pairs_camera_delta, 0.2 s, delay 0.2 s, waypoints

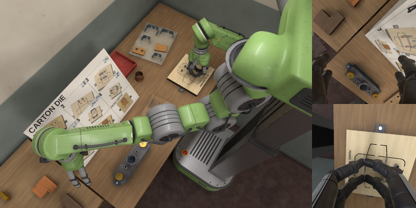R 196 -149 1079, 6 52 85, -88 -37 29, 0, tips 19 -4 146, 18 6 146, -18 6 146, -18 -4 146. L -262 207 804, 1 43 90, -18 -89 42, 126, tips 18 74 147, 18 -74 147, -18 -74 147, -18 74 147. Base. Camera 979, 0 -43 -90

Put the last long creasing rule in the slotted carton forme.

R: position x=+8 y=+1 z=+22 rotation rx=+0.4 ry=+3.3 rz=+5.2 thumb thumb_x=-1 thumb_y=+23 thumb_z=-15 index index_x=+0 index_y=-34 index_z=-23 middle middle_x=+0 middle_y=-32 middle_z=-22 ring ring_x=+0 ring_y=+33 ring_z=-23 | L: position x=-1 y=+0 z=+0 rotation rx=+0.3 ry=+0.1 rz=+0.0 | base forward=+0 left=+0 turn_left=+0.0
